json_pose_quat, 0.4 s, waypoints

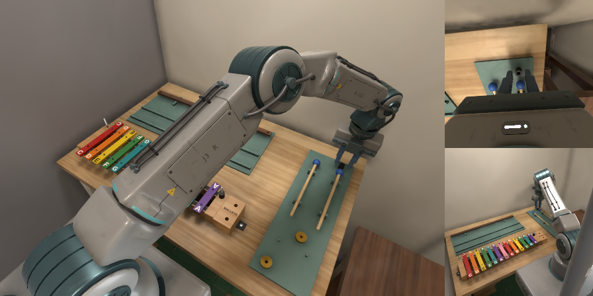R 669 -267 861, -1 0 -100, 0 -100 0, 26. Camera 67 -213 1436, 58 36 -73, 53 -85 1
{"arm": {"position": [0.669, -0.267, 0.861], "rotation": [0.001, -1.000, 0.002, 0.005], "gripper": 0.026}}

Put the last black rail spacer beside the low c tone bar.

{"arm": {"position": [0.669, -0.267, 0.847], "rotation": [-0.001, -1.000, -0.002, 0.004]}}
